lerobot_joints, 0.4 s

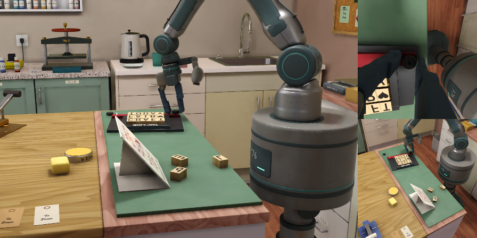R joints 44 30 115 -4 46 -104, 338 -312 50, -18 9 -98, -88 44 20, 33. Torso joints 221. Base. Camera 817 1267 429, -28 -93 -24, -96 29 0
{"j1.pos": 43.7, "j2.pos": 29.8, "j3.pos": 115.3, "j4.pos": -4.2, "j5.pos": 45.9, "j6.pos": -103.7, "grip.pos": 37, "t1.pos": 221.4, "forward.pos": 0.0, "left.pos": 0.0, "turn_left.pos": 0.0}

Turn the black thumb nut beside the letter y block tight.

{"j1.pos": 40.8, "j2.pos": 27.8, "j3.pos": 119.2, "j4.pos": -17.5, "j5.pos": 38.2, "j6.pos": -144.4, "grip.pos": 37, "t1.pos": 221.4, "forward.pos": 0.0, "left.pos": -0.1, "turn_left.pos": 0.0}
